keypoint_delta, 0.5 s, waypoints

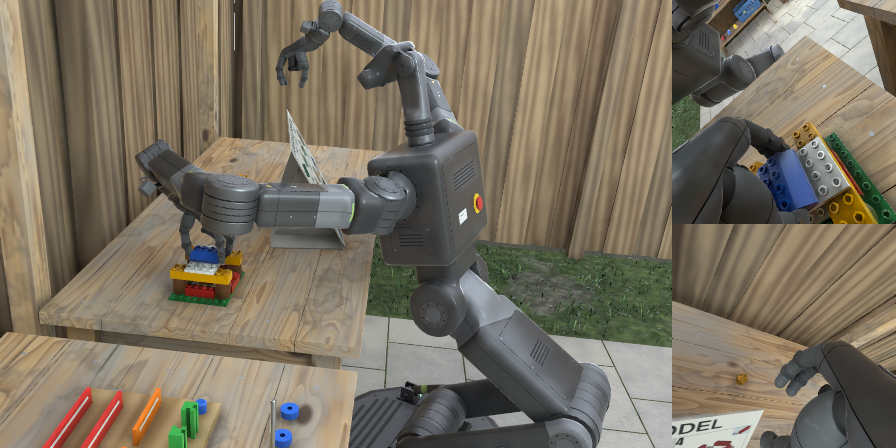R -103 371 1958, 0 100 0, -88 0 48, 44, tips 15 17 124, 24 76 125, 6 76 126, -10 40 66, -22 40 59. L -249 635 1328, 0 100 0, -99 0 15, 58, tips 16 -16 124, 23 -90 128, 6 -88 125, -10 -43 56, -22 -42 51. Base. Camera 724, 2 38 92, 100 -6 0

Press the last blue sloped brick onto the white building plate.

R499500500497501503505501499t500500500i500500500r500500500l500500499 L500519500514499497485499501t502469492i500506500m500519497r500500500l500500500 B500500500
